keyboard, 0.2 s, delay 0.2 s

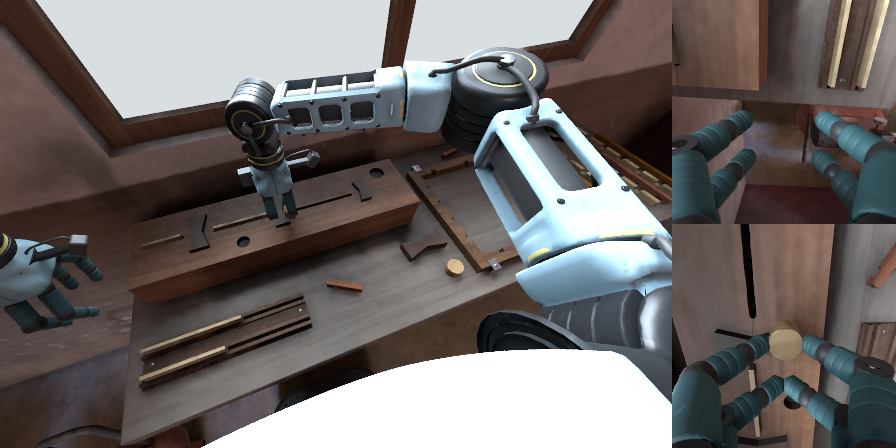R -116 421 339, 0 100 0, 35 0 -94, 22, tips 19 -18 131, 19 21 131, -19 6 127, -19 -7 127. L -420 409 144, 0 100 0, 40 0 -92, 49, tips 19 33 131, 19 -32 131, -19 -32 131, -19 32 131. Base. Head -20 54. Camera 570, 0 81 58, 100 0 0

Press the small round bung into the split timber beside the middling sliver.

R> x15 B -4 40 -0.1
